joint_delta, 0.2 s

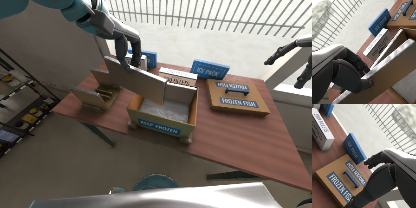R joints 118 93 -76 121 88 -84 28, 433 -421 258, 0 0 -100, 100 0 0, 96, tips 15 -12 123, 21 106 124, 4 106 125. L joints 121 35 -81 115 85 -77 50, 474 53 268, -1 1 -100, -82 57 2, 11, tips 15 -32 124, 22 -58 125, 4 -59 125. Torso joints 215. Base. Head -4 53. Camera 181 -5 460, 60 -4 -80, -6 -100 0

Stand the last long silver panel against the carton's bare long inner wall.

R500501500500500500500500 L506425506504491494561489t501488497i499509497m500503499 E500499
